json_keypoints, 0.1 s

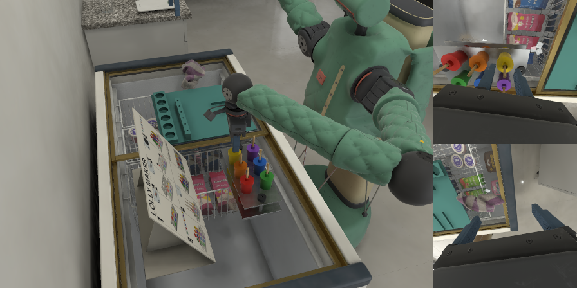R 632 -555 273, 0 0 -100, 0 -100 0, 110. L 633 227 128, 0 0 -100, -25 -97 0, 40. Base. Camera 967 1026 906, -24 -70 -67, -95 32 0
{"right": {"points": [631.7, -555.2, 393.2, 631.5, -489.9, 273.3, 631.5, -619.9, 273.0]}, "left": {"points": [633.4, 226.1, 248.3, 625.9, 197.6, 128.2, 640.9, 255.5, 128.4]}, "base": [0.0, 0.0, 0.000]}

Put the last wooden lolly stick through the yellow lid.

{"right": {"points": [631.7, -555.1, 393.1, 631.4, -490.0, 273.1, 631.5, -620.0, 273.0]}, "left": {"points": [633.8, 226.4, 251.2, 626.4, 197.9, 131.1, 641.4, 255.8, 131.3]}}
